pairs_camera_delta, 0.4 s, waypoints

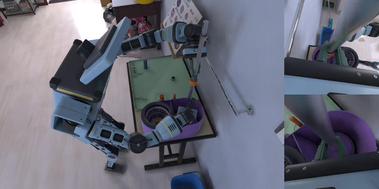R 297 98 1251, 25 -9 96, 95 19 -23, 24. L 278 -119 997, 8 99 10, -100 8 1, 20. Base. Camera 1959, -7 -63 -77

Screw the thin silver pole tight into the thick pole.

R: position x=+0 y=+1 z=+0 rotation rx=+0.2 ry=+0.1 rz=-0.1 grip=-23 | L: position x=+0 y=+1 z=+0 rotation rx=+0.9 ry=+9.3 rz=+11.3 grip=-20 | base forward=+0 left=+0 turn_left=+0.0
